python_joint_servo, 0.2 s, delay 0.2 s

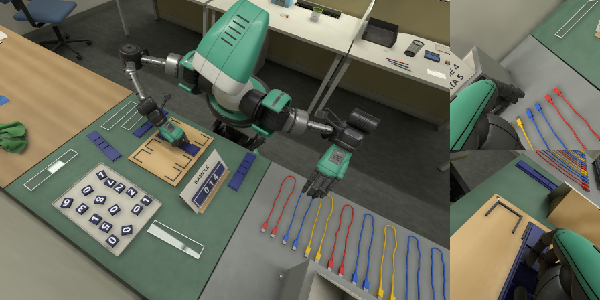R joints 122 67 -99 132 121 -60 -38, 368 -94 14, -11 -1 -99, -13 99 0, 19, tips 17 23 107, 17 68 109, 6 45 63, -10 43 56, -22 42 51. L joints 131 123 -57 125 108 -100 6, 301 459 215, 0 0 -100, -100 0 0, 96, tips 15 12 123, 21 -106 124, 4 -106 125, -13 -107 122, -28 -104 102. Torso joints 85. Base. Camera 786 384 821, -52 -29 -81, -59 80 9
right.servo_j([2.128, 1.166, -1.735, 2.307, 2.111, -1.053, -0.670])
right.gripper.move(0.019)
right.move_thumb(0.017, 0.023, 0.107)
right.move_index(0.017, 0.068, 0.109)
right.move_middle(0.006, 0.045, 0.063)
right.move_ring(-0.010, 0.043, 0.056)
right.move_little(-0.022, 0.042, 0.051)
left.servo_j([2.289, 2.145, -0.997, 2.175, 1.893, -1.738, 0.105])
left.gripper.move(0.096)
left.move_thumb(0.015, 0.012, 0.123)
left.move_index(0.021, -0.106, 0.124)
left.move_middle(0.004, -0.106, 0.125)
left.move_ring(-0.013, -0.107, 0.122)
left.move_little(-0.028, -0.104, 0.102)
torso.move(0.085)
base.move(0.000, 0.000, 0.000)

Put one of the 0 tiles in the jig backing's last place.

right.servo_j([2.128, 1.166, -1.736, 2.307, 2.110, -1.052, -0.670])
right.gripper.move(0.026)
right.move_thumb(0.016, 0.019, 0.107)
right.move_index(0.016, 0.075, 0.109)
right.move_middle(0.006, 0.044, 0.068)
right.move_ring(-0.010, 0.041, 0.059)
right.move_little(-0.021, 0.040, 0.054)
